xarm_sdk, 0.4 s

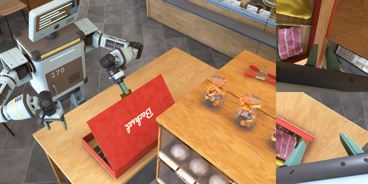R 387 -259 250, 13 -1 -99, -74 -67 -9, 88. L 516 147 345, 72 0 -69, 69 0 72, 20. Base. Camera 1409 -554 1433, -54 48 -69, 68 73 -2
right.set_servo_cartesian([386.5, -258.7, 249.5, -174.6, -5.4, -48.5])
right.set_gripper_position(678)
left.set_servo_cartesian([516.0, 147.1, 344.6, 133.8, -0.1, 89.9])
left.set_gripper_position(156)
base.move(0.0, 0.0, 0.0)

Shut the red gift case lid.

right.set_servo_cartesian([386.6, -258.7, 249.5, -174.6, -5.5, -48.5])
left.set_servo_cartesian([463.5, 146.2, 286.7, 129.7, 0.0, 89.9])
left.set_gripper_position(155)
base.move(0.1, 0.0, 0.0)
